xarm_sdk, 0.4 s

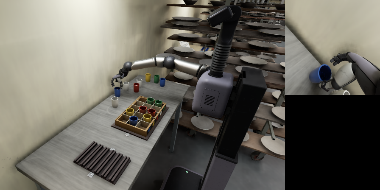R 720 -97 90, 0 0 -100, 100 0 0, 60, tips 12 3 104, 20 75 105, 5 75 106, -8 34 55. Base. Camera 37 860 696, 37 -78 -50, -89 -45 4
arm.set_servo_cartesian([720.2, -97.2, 90.2, -179.7, 0.1, 90.1])
arm.set_gripper_position(630)
arm.move_thumb(12.5, 2.8, 104.5)
arm.move_index(20.0, 75.0, 105.4)
arm.move_middle(5.0, 75.3, 105.5)
arm.move_ring(-8.4, 33.9, 55.4)
base.move(0.0, 0.0, 0.0)

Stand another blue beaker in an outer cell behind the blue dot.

arm.set_servo_cartesian([719.9, -98.4, 60.8, -179.7, 0.1, 90.1])
arm.set_gripper_position(474)
arm.move_thumb(12.5, 9.6, 104.5)
arm.move_index(19.6, 67.1, 105.4)
arm.move_middle(5.0, 67.4, 105.5)
arm.move_ring(-8.3, 34.0, 54.6)
base.move(0.0, 0.1, 0.0)
